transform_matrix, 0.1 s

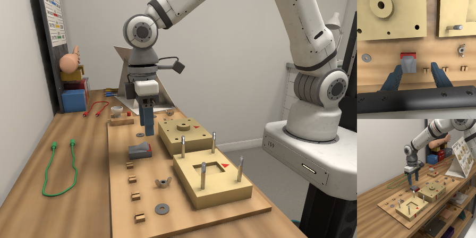R 597 -19 107, -1 0 -100, 0 100 0, 58. Camera 692 520 328, -30 -89 -35, -95 32 0
matrix: -1.000 -0.003 -0.014 0.597 -0.003 1.000 -0.001 -0.019 0.014 -0.001 -1.000 0.107; gripper: 0.058

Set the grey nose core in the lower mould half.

matrix: -0.998 0.062 -0.005 0.613 0.062 0.998 -0.004 -0.039 0.005 -0.004 -1.000 0.090
